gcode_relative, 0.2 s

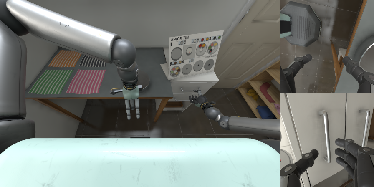R 528 -449 712, 88 0 -47, -47 0 -88, 35, tips 0 -28 145, 23 26 147, 0 24 147, -23 26 147. L 369 43 901, -1 1 -100, 99 11 -1, 66, tips 0 43 145, 23 -102 129, 0 -41 147, -23 -102 129. Base. Head 0 58. Camera 122 -2 1376, 53 0 -85, 0 -100 0

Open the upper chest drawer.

T1 G91 G1 X11.9 Y-0.1 Z-8.2 A0.0 B0.0 C0.0 S27.4
T1 M100 (thumb) 0.0 1.6 0.0
T1 M100 (index) 0.0 -1.8 0.0
T1 M100 (middle) 0.0 -1.2 -0.5
T1 M100 (ring) 0.0 -1.8 0.0
T2 G91 G1 X0.0 Y0.0 Z0.0 A0.0 B0.0 C0.0 S66.3
